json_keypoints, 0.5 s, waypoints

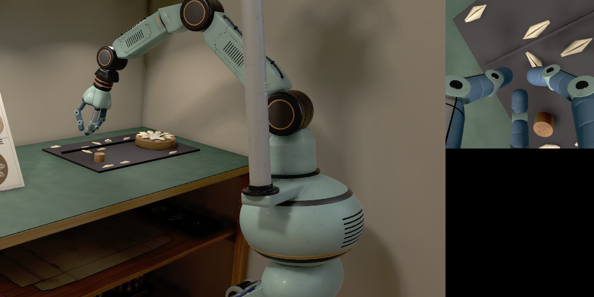R 614 168 88, 27 16 -95, -81 -49 -31, 18, tips 0 -17 147, 15 9 146, -15 9 147. Base. Camera -804 1252 518, 60 -76 -25, -77 -63 9
{"arm": {"points": [582.2, 148.9, 202.0, 629.8, 177.1, 93.9, 599.1, 158.5, 82.1], "thumb": [0.0, -16.8, 146.8], "index": [14.8, 8.7, 146.3], "middle": [-14.5, 8.6, 146.5]}, "base": [0.0, 0.0, 0.000]}

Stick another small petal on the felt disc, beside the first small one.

{"arm": {"points": [582.9, 148.0, 164.8, 631.0, 176.0, 56.7, 599.7, 157.5, 44.8], "thumb": [0.0, -16.9, 146.9], "index": [15.0, 8.8, 146.4], "middle": [-14.8, 8.7, 146.6]}, "base": [-0.2, 0.0, 0.000]}
